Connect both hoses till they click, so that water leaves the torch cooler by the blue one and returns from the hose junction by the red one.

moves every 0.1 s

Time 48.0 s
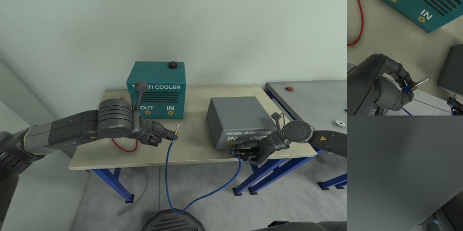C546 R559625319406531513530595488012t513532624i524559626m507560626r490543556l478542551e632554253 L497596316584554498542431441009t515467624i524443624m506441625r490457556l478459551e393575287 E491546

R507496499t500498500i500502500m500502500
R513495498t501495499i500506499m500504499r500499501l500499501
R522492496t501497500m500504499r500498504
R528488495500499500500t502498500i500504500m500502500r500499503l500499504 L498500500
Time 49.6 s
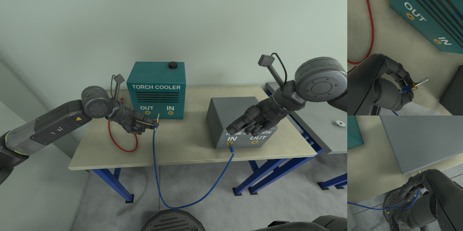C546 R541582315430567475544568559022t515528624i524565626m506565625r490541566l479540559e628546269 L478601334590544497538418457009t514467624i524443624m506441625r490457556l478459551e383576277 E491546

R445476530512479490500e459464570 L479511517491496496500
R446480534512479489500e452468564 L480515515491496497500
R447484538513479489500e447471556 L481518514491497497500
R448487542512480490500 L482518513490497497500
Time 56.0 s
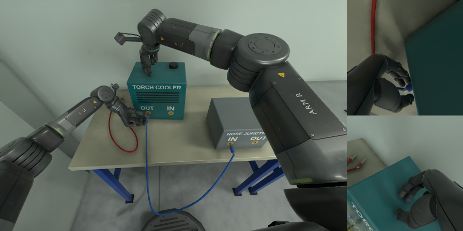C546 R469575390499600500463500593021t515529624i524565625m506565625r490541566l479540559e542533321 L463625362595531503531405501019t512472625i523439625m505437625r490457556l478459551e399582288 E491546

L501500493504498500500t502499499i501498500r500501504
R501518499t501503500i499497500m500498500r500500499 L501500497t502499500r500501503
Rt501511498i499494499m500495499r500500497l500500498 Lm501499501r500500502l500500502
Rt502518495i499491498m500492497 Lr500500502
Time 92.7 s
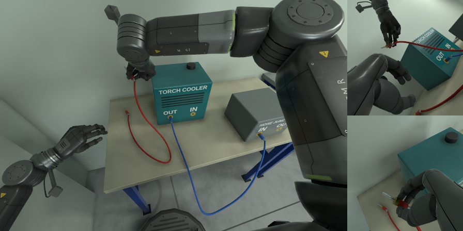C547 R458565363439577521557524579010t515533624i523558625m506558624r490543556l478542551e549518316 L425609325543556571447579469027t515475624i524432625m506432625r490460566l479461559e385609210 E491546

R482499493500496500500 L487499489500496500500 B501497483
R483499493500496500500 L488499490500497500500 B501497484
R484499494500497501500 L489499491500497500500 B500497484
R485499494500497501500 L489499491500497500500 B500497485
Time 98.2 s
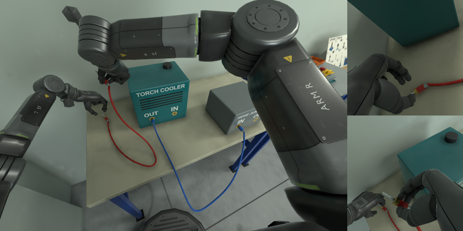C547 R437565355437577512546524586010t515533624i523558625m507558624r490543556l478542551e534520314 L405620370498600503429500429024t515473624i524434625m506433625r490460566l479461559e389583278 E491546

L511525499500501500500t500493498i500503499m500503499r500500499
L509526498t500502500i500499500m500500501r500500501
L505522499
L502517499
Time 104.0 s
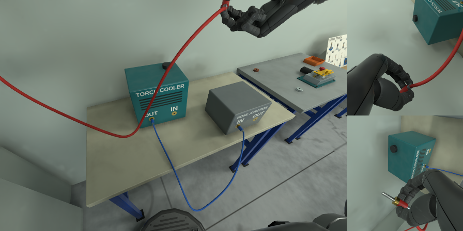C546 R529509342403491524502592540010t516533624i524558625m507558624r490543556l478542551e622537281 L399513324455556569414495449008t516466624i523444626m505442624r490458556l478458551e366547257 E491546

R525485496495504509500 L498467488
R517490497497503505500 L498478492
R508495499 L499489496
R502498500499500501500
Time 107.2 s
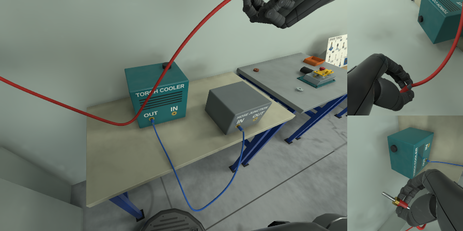C546 R537504341406484529495594535010t516533624i524558625m507558624r490543556l478542551e625539276 L398503320455556570414495449008t516466624i523444626m505442624r490458556l478458551e368540260 E491546

hold
hold
hold
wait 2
B500496502
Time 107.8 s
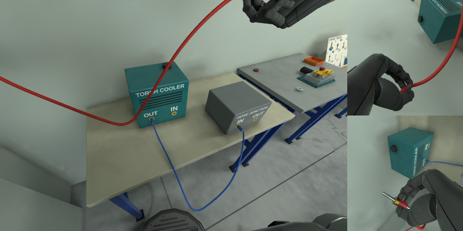C546 R537504341406484529495594535010t516533624i524558625m507558624r490543556l478542551e625539276 L398503320455556570414495449008t516466624i523444626m505442624r490458556l478458551e368540260 E491546

B499489506
B499479512
L505498500500500501500 B499470518
B499462523
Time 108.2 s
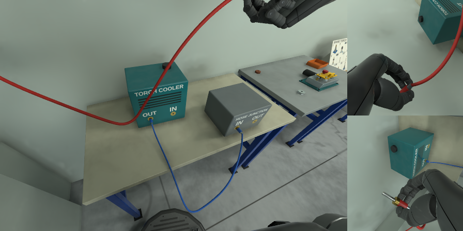C546 R538504341405484529495594535010t516533624i524558625m507558624r490543556l478542551e627539276 L398504320456556570414495449008t516466624i523444626m505442624r490458556l478458551e370540261 E491546

B498455527
B498448530
B499443533
B499439536
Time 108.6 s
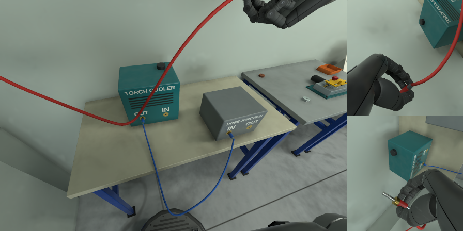C546 R537504341406484529495594535010t516533624i524558625m507558624r490543556l478542551e625539277 L398503320455556570414495449008t516466624i523444626m505442624r490458556l478458551e369540260 E491546

B499438537
B499438537
B499438537
B499441535
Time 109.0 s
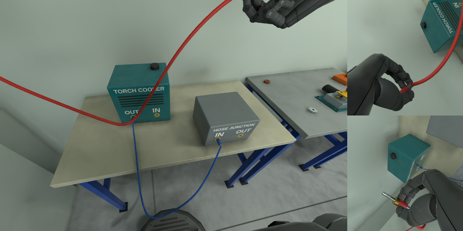C546 R537504341406484529495594535010t516533624i524558625m507558624r490543556l478542551e624539276 L398503320455555570414494449008t516466624i523444626m505442624r490458556l478458551e368540260 E491546

B498445532
B498450529
B499457526
B499464522
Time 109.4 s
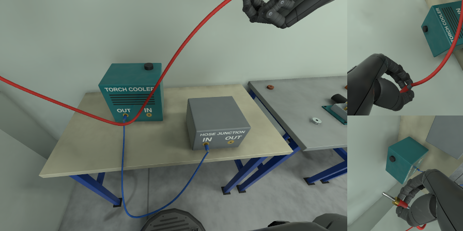C546 R537504341406484529494594535010t516533624i524558625m507558624r490543556l478542551e625539278 L398503320455555570414494449008t516466624i523444626m505442624r490458556l478458551e369540259 E491546

B499472517
B499482511
B500491505
hold
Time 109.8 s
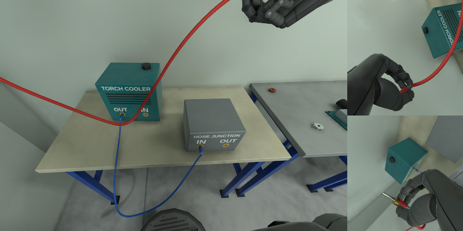C547 R536504341406484529495594535010t516533624i524558625m507558624r490543556l478542551e623538277 L397503320455555570414494449008t516466624i523444626m505442624r490458556l478458551e367540259 E491546

hold
hold
hold
hold
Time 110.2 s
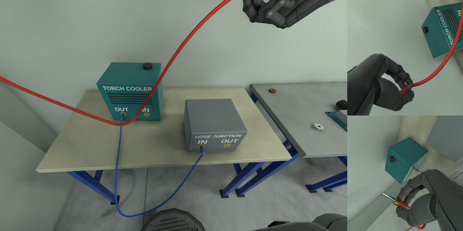C546 R537504341405484529495594535010t516533624i524558625m507558624r490543556l478542551e625539276 L398503320455556570414495449008t516466624i523444626m505442624r490458556l478458551e369540260 E491546

hold
hold
hold
R499507500499499500500 L505512503499500500500
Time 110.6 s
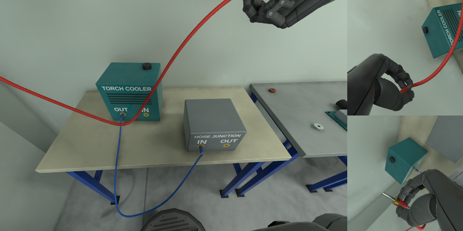C546 R537504341406484529495594535010t516533624i524558625m507558624r490543556l478542551e625539276 L398503320455556570414494449008t516466624i523444626m505442624r490458556l478458551e368540260 E491546

R499515499499497500500 L513526507497501501500
R500521500498496500500 L521539512492503504500
R500524500497495501500 L527547516487504506500
R500529501496493501500 L531551519485505507500e507509515
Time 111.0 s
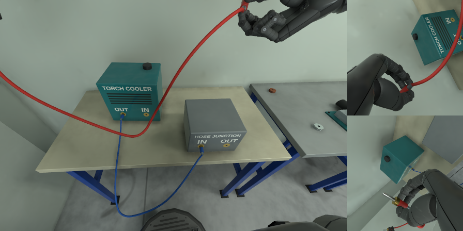C546 R537512341404484524493594532010t516533624i524558625m507558624r490543556l478542551e626542274 L406518325454561565413485453008t516466624i523444626m505442624r490458556l478458551e369545262 E491546

R500533501496492501500 L532551519484505507500e507504514
R499534500495491501500 L531551517484504506500e510506518
R499534499495490500500 L531551514485504505500e513510522
R499534500495490500500 L531552511486504505500e514514522
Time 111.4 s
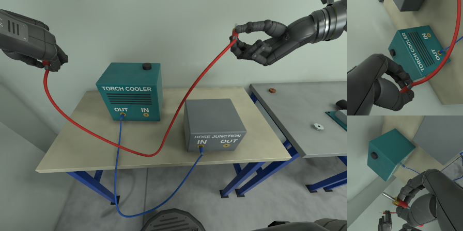C546 R536526341402484513488596524010t516533624i524558625m507558624r490543556l478542551e627546272 L419541331452570553413467464008t516466624i523444626m505442624r490458556l478458551e373548270 E491546

R498535500495491500500 L531553509487504505500e515515521
R498534500495491501500 L531552508488504504500
R499535499495490501500 L531555506488504504500
R499534499495490500500 L529554505489504504500
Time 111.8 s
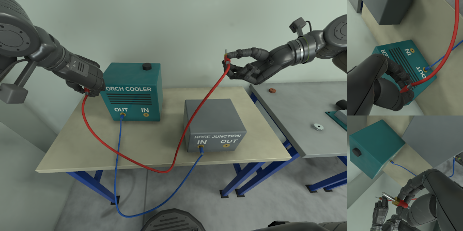C546 R536542340401484501484597515010t516533624i524558625m507558624r490543556l478542551e627549272 L432564335449575542414456476008t516466624i523444626m505442624r490458556l478458551e380555278 E491546

R498535499495491500500 L529555504489504504500
R497535499495491500500 L529555504489503503500
R498534500495491501500 L528555504490503503500
R498533499495491501500 L528555505490503503500
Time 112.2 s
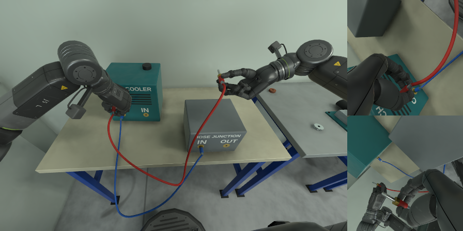C547 R536555340402483490482598507010t516533624i524557625m507558624r490543556l478542551e626552275 L443585336447578533415449486008t516466624i523444626m505442624r490458556l478458551e388565286 E491546

R498531499495492500500 L527555506490504503500
R498528499496492500500 L527555508489504503500
R497526499497493500500 L526553511488504503500
R497522499497495500500e495503509 L523547516489504503500
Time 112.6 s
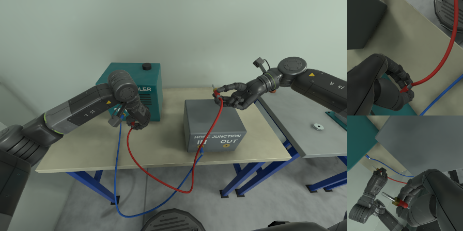C547 R535570340404481479481598498010t515533624i524557625m507558624r490543556l478542551e623556280 L456612340444580522418443501008t516466624i523444626m505442624r490458556l478458551e401574292 E491546

R498517499498496500500 L518537519490504503500
R499512498499498500500 L511523520
R499511497499499500500 L505511518498501500500
R498506498 L501503511
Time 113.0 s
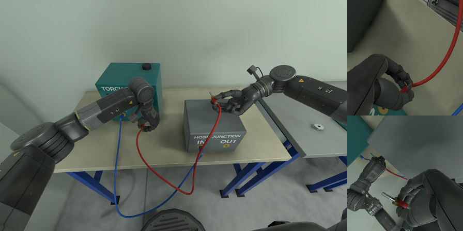C547 R535576339405480476480598495010t515533624i524557625m507558624r490543556l478542551e622557281 L462623348442580515420441510008t516466624i523444626m505442624r490458556l478458551e412577296 E491546

hold
R499499499
hold
hold
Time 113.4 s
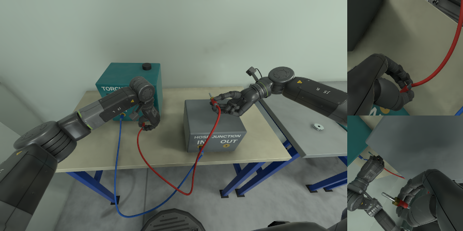C547 R535577339405480476480598495010t515533624i524557625m507558624r490543556l478542551e622557282 L462624349442580516420441510008t516466624i523444626m505442624r490458556l478458551e413577297 E491546

L499499499
R499498498500499500500
L498499498
hold
hold
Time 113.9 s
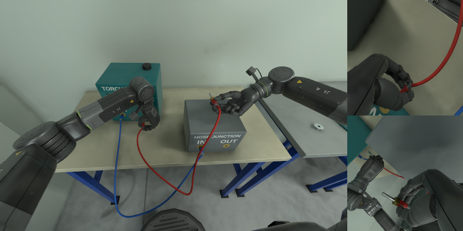C547 R535577339405480475480598495010t515533624i524557625m507558624r490543556l478542551e622557282 L462624349442580516420441510008t516466624i523444626m505442624r490458556l478458551e413577297 E491546

hold
L500499500
L500498502500501500500
L500498504
L500499505500501500500
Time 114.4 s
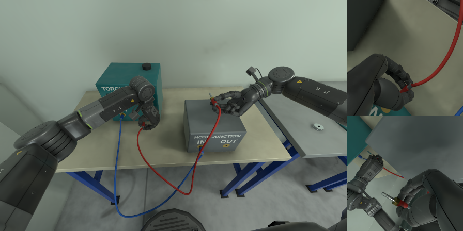C547 R535577339405480475480598495010t515533624i524557625m507558624r490543556l478542551e622557282 L462623350443580516420441510008t516466624i523444626m505442624r490458556l478458551e414577297 E491546

L500499505
L500499504500501500500
L499499504500501500500
L499499504500502500500
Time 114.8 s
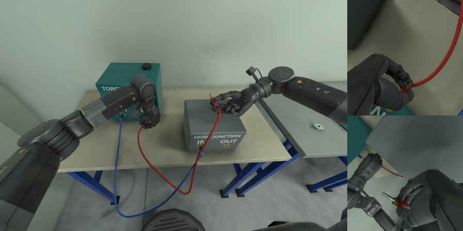C547 R535577339405480475480598495010t515533624i524557625m507558624r490543556l478542551e622557282 L462624352443580516420441511008t516466624i523444626m505442624r490458556l478458551e415576298 E491546

L500498504
L500498503
L500499502
L499499502
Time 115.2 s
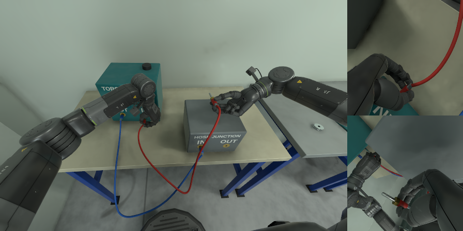C547 R535577339405480475480598495010t515533624i524557625m507558624r490543556l478542551e622557282 L462623354443580517420441512008t516466624i523444626m505442624r490458556l478458551e417575299 E491546

L499499502
L499499502
L499499502
L499499503502501500500
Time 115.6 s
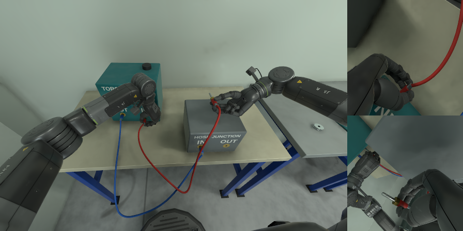C547 R535577339405480475480598495010t515533624i524557625m507558624r490543556l478542551e622557282 L462624356443580517420441512008t516466624i523444626m505442624r490458556l478458551e418575299 E491546

L499498503503502499500
L499498503503503499500
L499499503502502500500
L499499504502501500500
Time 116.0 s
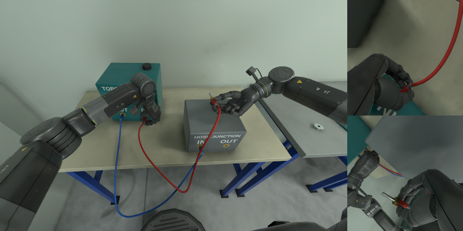C547 R535577339405480475480598495010t515533624i524557625m507558624r490543556l478542551e622557282 L462624357444580521420441513007t516466624i523444626m505442624r490458556l478458551e417575299 E491546

L499498506502501500500
L499498507
L499498506
L499499498500500500500
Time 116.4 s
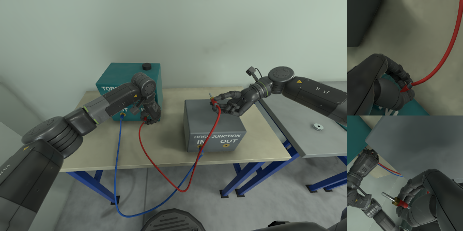C546 R535577339405480475480598495010t515533624i524557625m507558624r490543556l478542551e622557282 L462624359444580523421441513007t517465624i523444626m506442624r490458556l478458551e418575300 E491546

hold
hold
Rt503521492i499494497
hold
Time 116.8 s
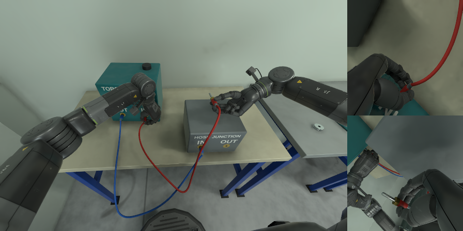C547 R535577339405480475480598495010t515533624i524557625m507558624r490543556l478542551e622557281 L462624358444580523421441513007t516465624i523444626m505442624r490458556l478458551e417575299 E491546

hold
hold
R502496491501500496500 Lt501481493r500499500
R506494483502500491500 L500498497t500489496i500505498m500503498r500501502l501501502
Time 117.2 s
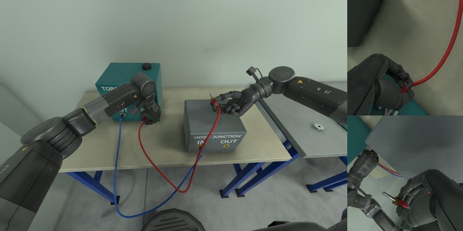C547 R535577339405480475481598495010t516534624i524558624m507559625r490543556l478542551e623556280 L462624358444580523421441513007t516465624i523444626m505442624r490458556l478458551e417575299 E491546

R509494472502500488500 L500496497501500500500t499500499i501496499m501496500r500502507l500501503
R510497465502500487500 L501495497t499505501i501492500m501493501r500502508l500501505
R511502461502500487500 L504491496t499506501i500492500m501494501l500501503
R512508461502500488500 L508487495i500494500r500499503l500501502
